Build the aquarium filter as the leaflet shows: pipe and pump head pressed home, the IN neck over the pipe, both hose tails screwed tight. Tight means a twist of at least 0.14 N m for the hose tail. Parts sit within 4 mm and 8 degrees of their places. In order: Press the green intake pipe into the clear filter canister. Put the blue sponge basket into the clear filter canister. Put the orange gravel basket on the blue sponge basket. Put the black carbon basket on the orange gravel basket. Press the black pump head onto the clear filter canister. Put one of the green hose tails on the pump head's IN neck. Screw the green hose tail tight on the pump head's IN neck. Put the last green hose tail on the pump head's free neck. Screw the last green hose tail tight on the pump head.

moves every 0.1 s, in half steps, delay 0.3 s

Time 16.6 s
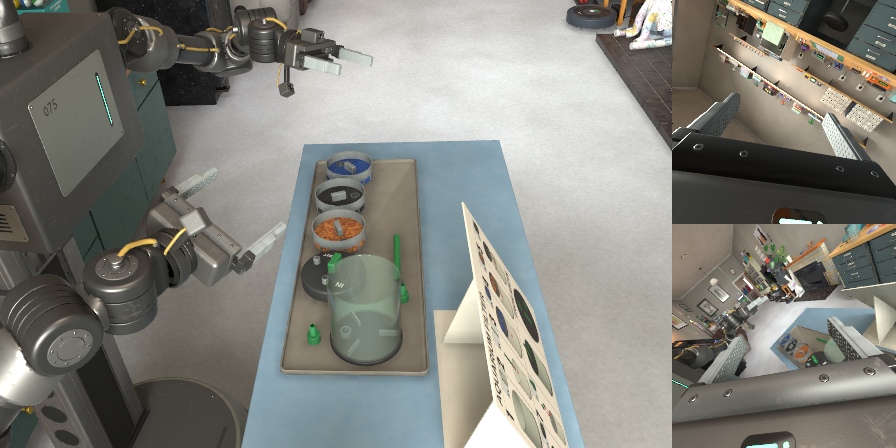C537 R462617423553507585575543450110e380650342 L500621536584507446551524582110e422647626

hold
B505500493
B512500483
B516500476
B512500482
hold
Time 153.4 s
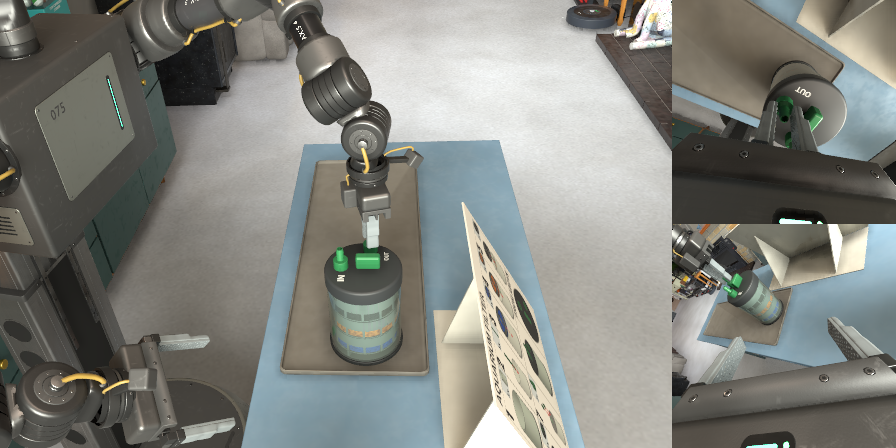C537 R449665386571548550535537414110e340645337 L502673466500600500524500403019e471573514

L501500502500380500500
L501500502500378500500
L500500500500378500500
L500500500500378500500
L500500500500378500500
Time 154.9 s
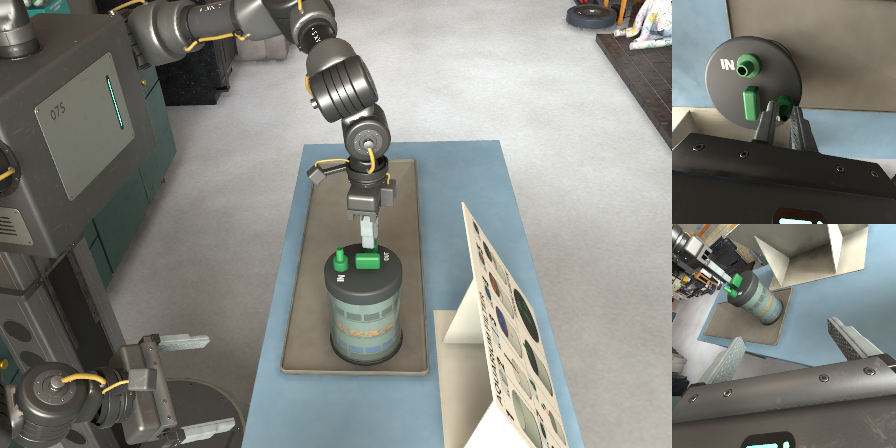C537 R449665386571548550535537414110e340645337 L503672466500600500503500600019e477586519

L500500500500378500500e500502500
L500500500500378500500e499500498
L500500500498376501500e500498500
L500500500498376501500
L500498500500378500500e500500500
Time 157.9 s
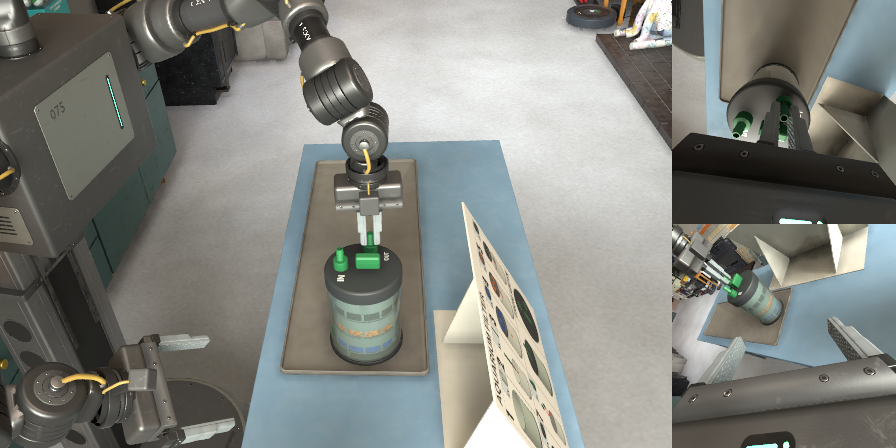C537 R449665386571548550535537414110e340645337 L502673466500600500598500481012e473577516

L501500502500622500500
L501500502500608500500
L500500500500586500500
L498500501500550500500
L498500501500522500500
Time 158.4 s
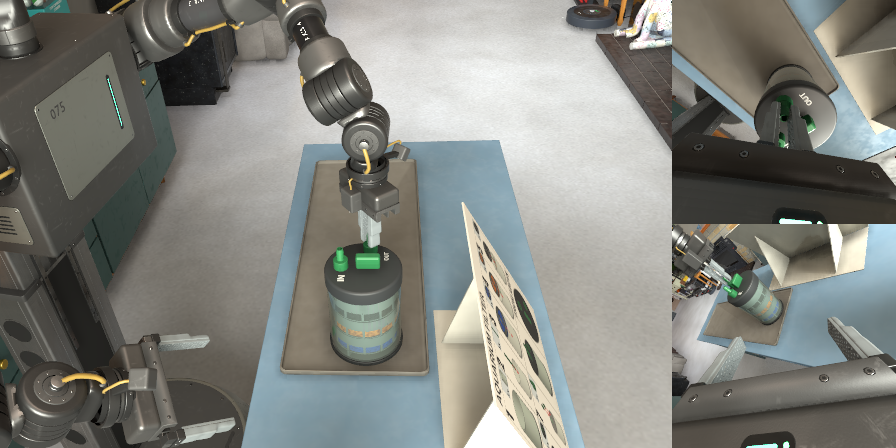C537 R449665386571548550535537414110e340645337 L503673466500600500546500411011e472575515

hold
hold
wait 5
L498500501500500500514
L498500501500500500507
hold
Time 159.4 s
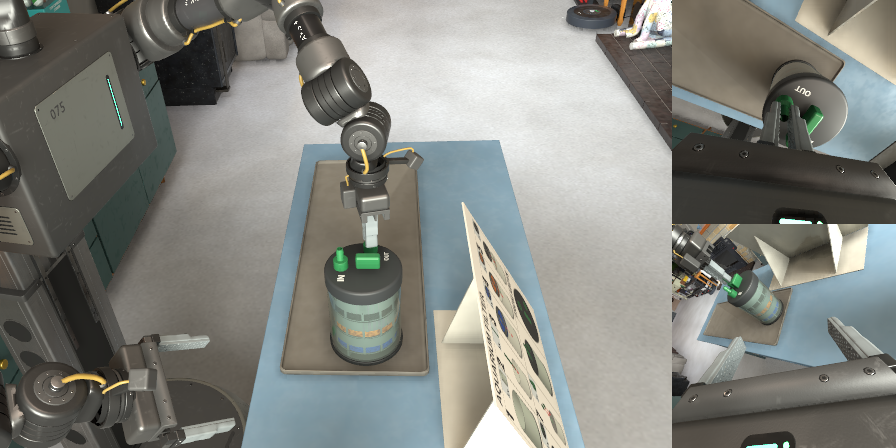C537 R449665386571548550535537414110e340645337 L502673466500600500517500402011e471573514

hold
L501500502500488500500
L501500502500466500500
L501500502500436500500
L503500501500412500500
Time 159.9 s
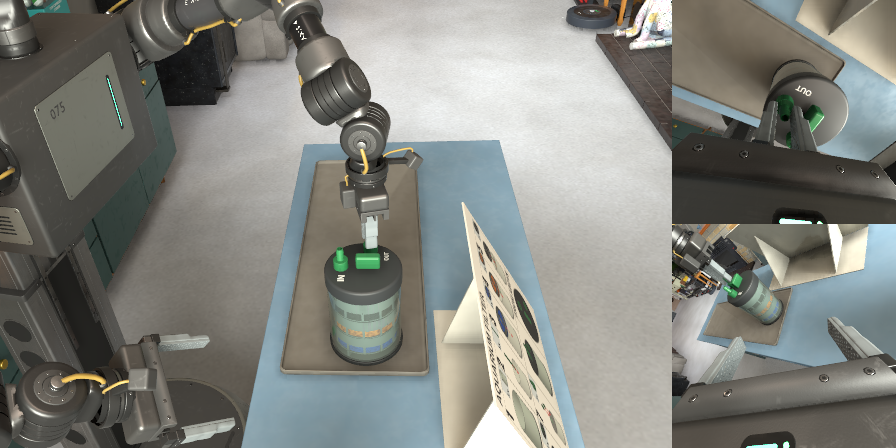C537 R449665386571548550535537414110e340645337 L502673466500600500519500402018e471573514

L500500500500408500500
L500500500500416500500
L500500500500454500481
L500500500500506500500
L500500500500554500500
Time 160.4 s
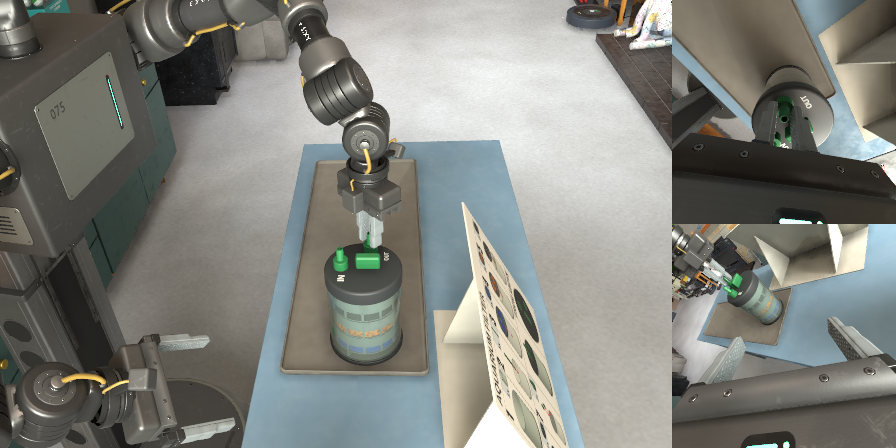C537 R449665386571548550535537414110e340645337 L503673466500600500573500432018e473577516

L498500501500588500500
L498500501500594500500
L498500501500586500500
L498500501500560500500
L499500503500532500500
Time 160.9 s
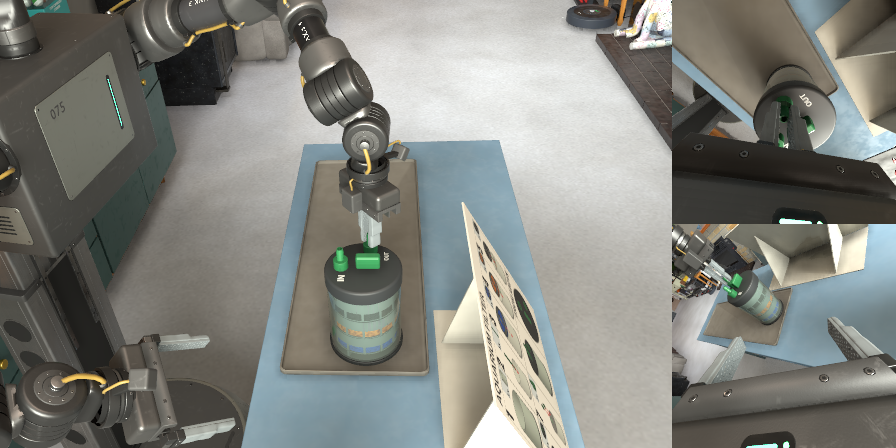C537 R449665386571548550535537414110e340645337 L503673466500600500549500413011e473575515

hold
hold
hold
L499500503500500500514
hold
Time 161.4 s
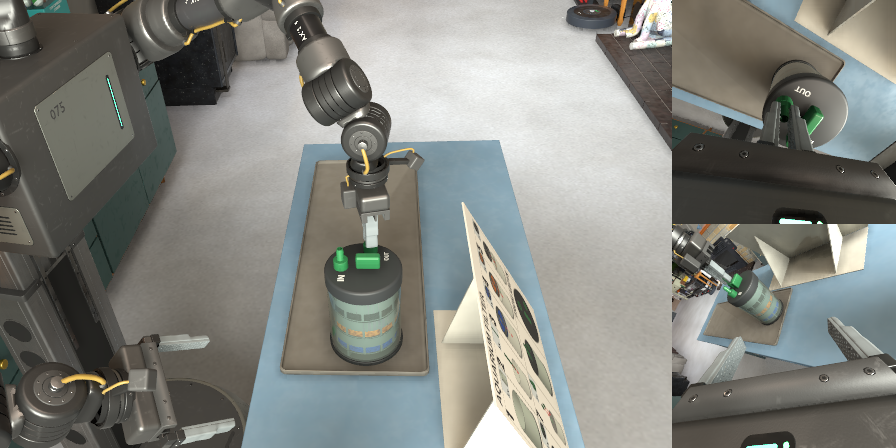C537 R449666386571548550535537414110e340645337 L503673466500600500516500401011e471573514

hold
L500498500
hold
hold
hold
hold
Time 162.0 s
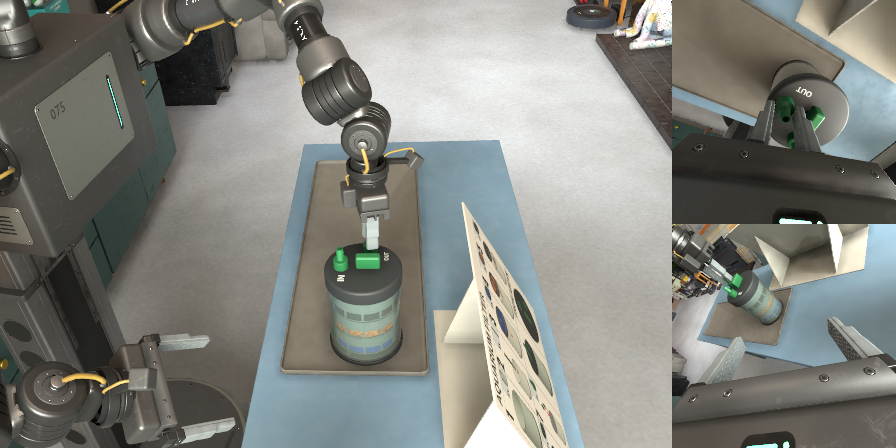C537 R449665386571548550535537414110e340645337 L503673466500600500516500401025e471573514

L500500500500486500508
L500500500500468500500
L500500500500442500500
L500500500500424500500
L500502500500418500500
L501504502500426500500
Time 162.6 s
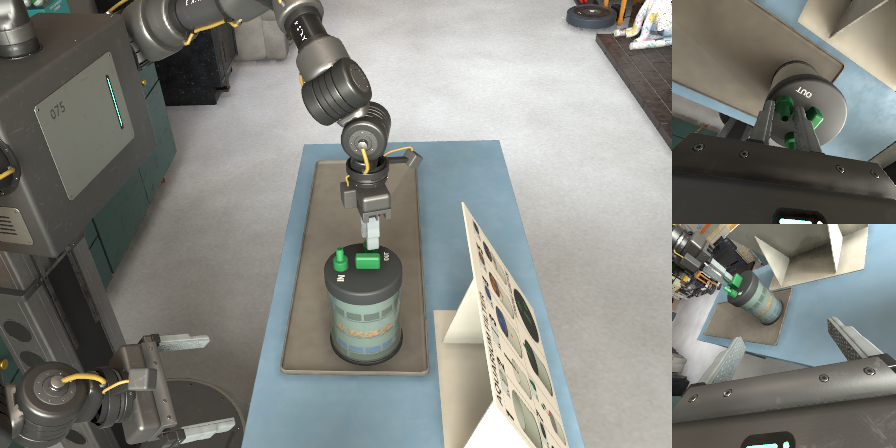C537 R449665386571548550535537414110e340645337 L502673466500600500529500404033e472574515

L501510502500448500500
L500516500500472500500
L499516498
L500510500
L500506500500500500500
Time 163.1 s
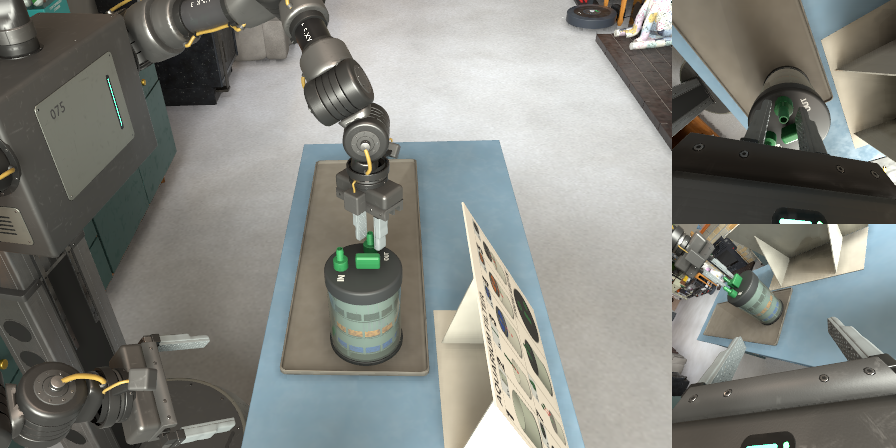C537 R449665386571548550535537414110e340645337 L503674466500600500575500434033e474578516

hold
hold
L500500500500500500466
hold
hold
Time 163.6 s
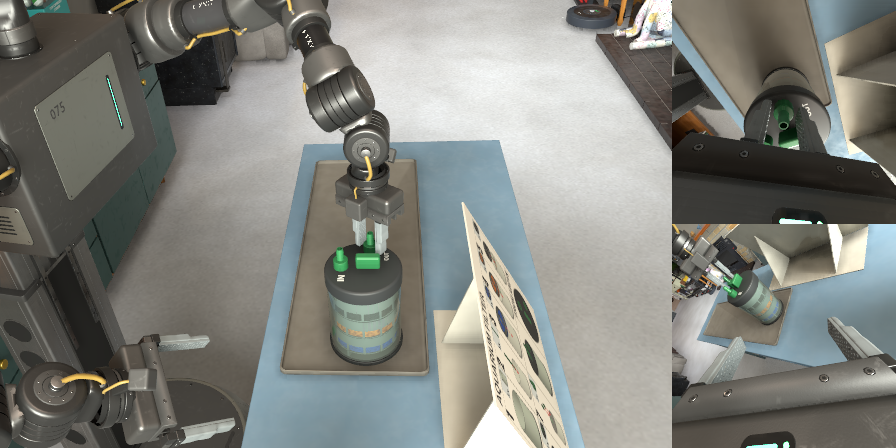C537 R449665386571548550535537414110e340645337 L503676466500600500577500436033e474579516

hold
L500500500500502500500
L500500500500510500500
L500500500500518500500
L500500500500526500500
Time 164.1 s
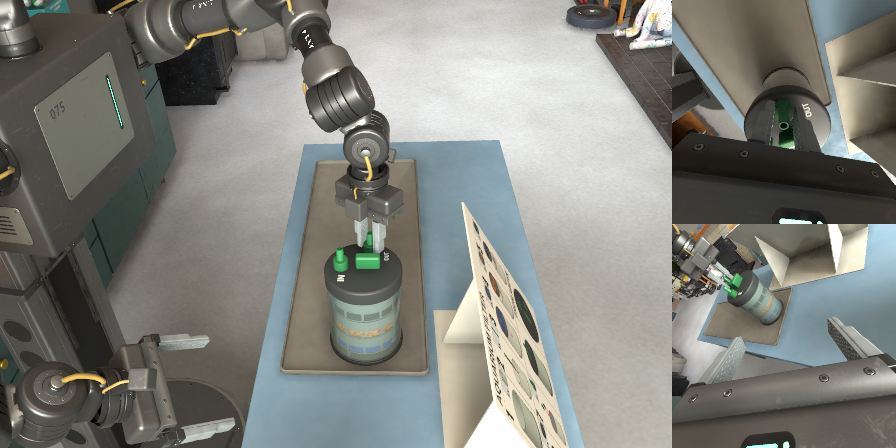C537 R449665386571548550535537414110e340645337 L503676466500600500577500436024e474579516

L500500500500526500500
L500500500500518500500
hold
L500500500500504500500
hold
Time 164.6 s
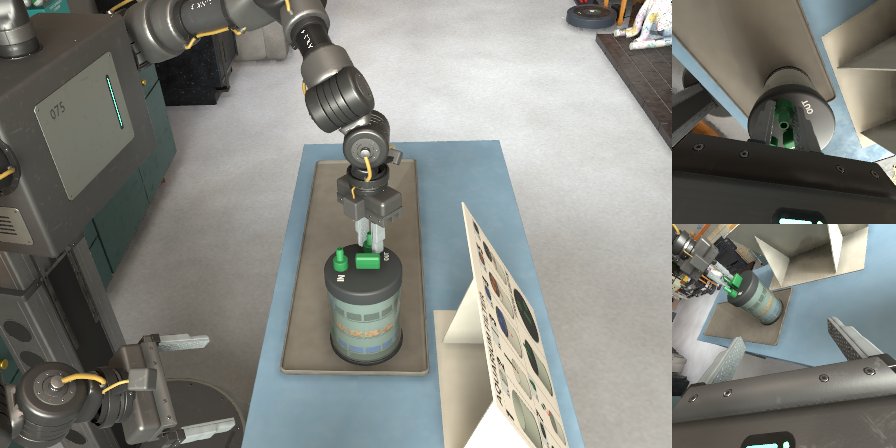C537 R449665386571548550535537414110e340645337 L503676466500600500567500425024e474579515

hold
L500500500500502500514
L500500500500502500511
hold
hold
L501492502
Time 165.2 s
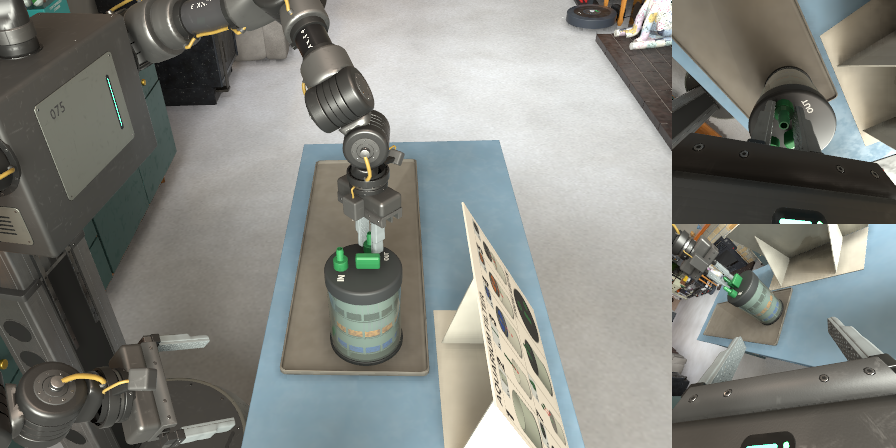C537 R449665386571548550535537414110e340645337 L503676466500600500565500424031e474578515

L499480503
L499460503499500498500
L497438502
L487426509496504491525
L473424521490508482500
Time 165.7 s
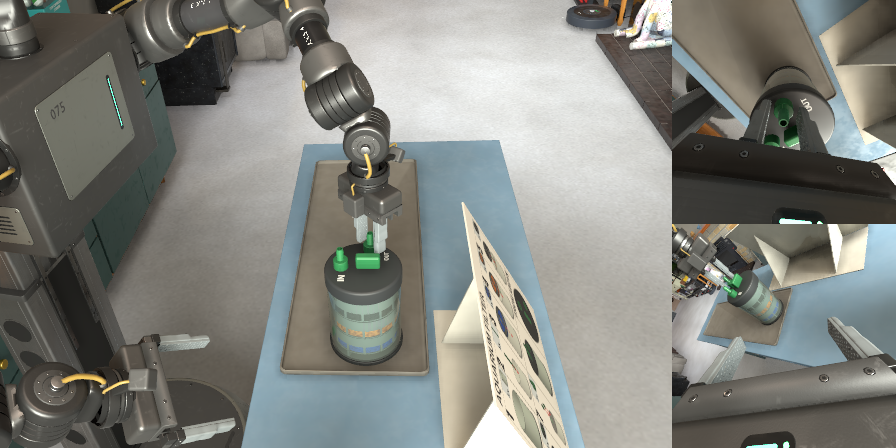C537 R449665386571548550535537414110e340645337 L503674466500600500564500424035e473577515

L456432535484514473500
L443440544478518464500
L434446548476522458500
L432448549476522458500
L441456541481518465500
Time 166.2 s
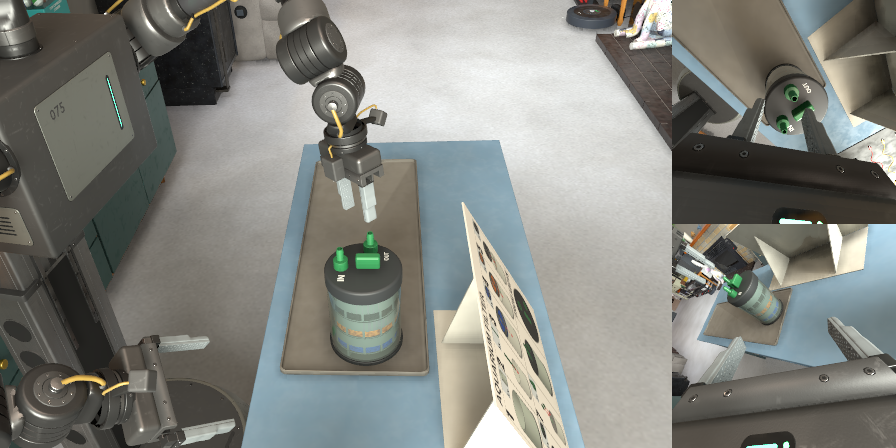C537 R449666386571548551535537414110e340645337 L497658470513599492559486420058e471563527

L456468528486512476500
L475484517493508486500
hold
hold
hold
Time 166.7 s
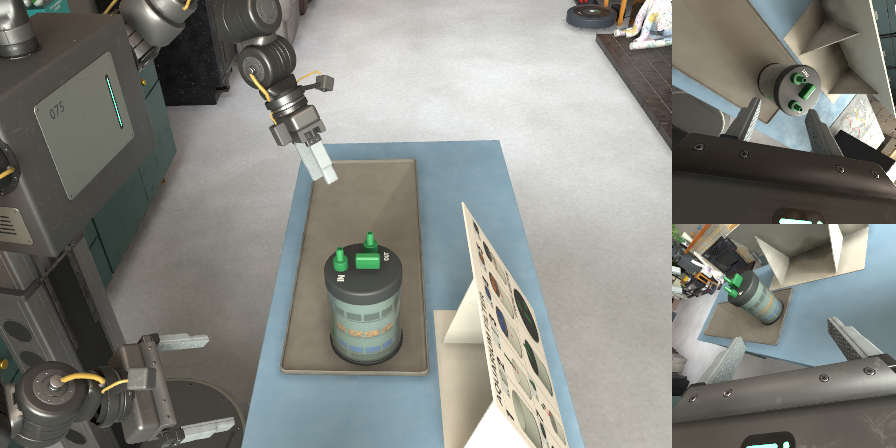C537 R449665386572548550535537414110e340645337 L484648479538588473539458418060e466551547

L498500501500500500500
hold
hold
L500500500
hold
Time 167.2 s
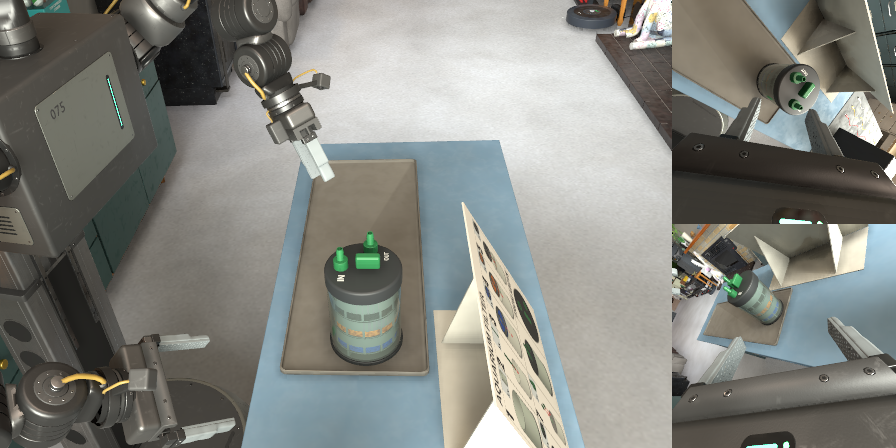C537 R449665386571548550535537414110e340645337 L483647480539588472537457418060e465550549

hold
hold
hold
hold
hold
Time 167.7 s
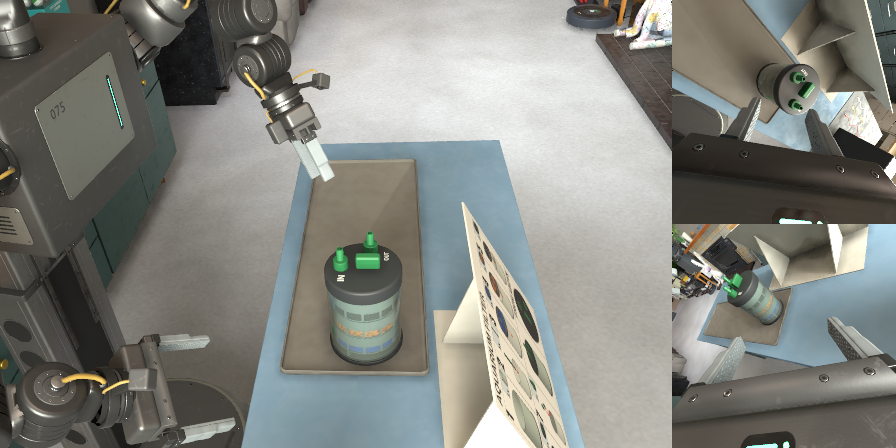C537 R449665386571548550535537414110e340645337 L483647480539588472537457418060e465550549

hold
L500500500
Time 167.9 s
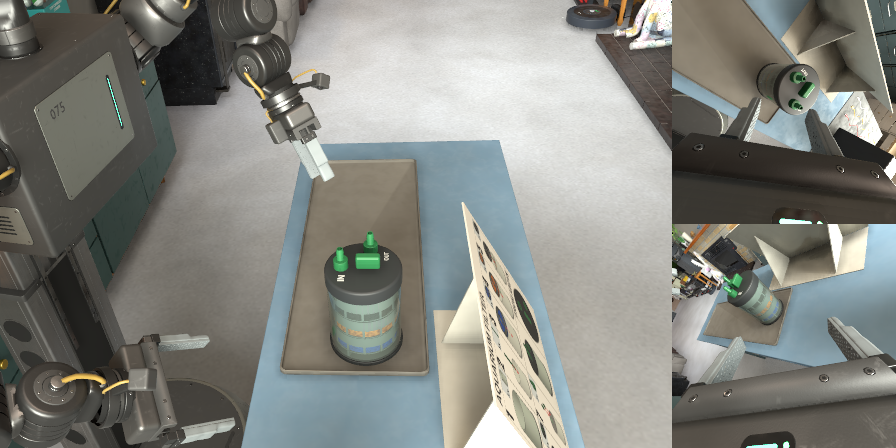C537 R449665386571548550535537414110e340645337 L483647480539588472537457418060e465550549

done
